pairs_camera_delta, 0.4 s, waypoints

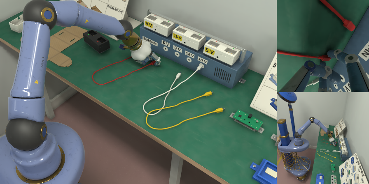R 58 -127 1328, 46 41 79, 72 -69 -6, 31, tips 0 28 103, 19 11 147, -18 10 146. Base. Camera 877, -1 -70 -72

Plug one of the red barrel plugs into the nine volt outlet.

position x=+0 y=+0 z=+0 grip=-28 thumb thumb_x=+0 thumb_y=+0 thumb_z=-1 index index_x=-21 index_y=-12 index_z=-11 middle middle_x=+21 middle_y=-12 middle_z=-11 | base forward=+0 left=+0 turn_left=+0.0
